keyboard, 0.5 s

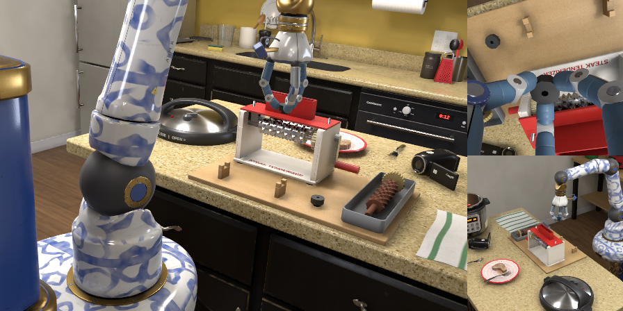R 127 233 979, 2 100 -1, -22 1 97, 21, tips 0 -17 146, 15 9 146, -18 10 146. Base. Camera 438, 3 34 94, 100 -8 0

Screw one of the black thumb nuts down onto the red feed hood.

> a43 r41 w91 e8 x15
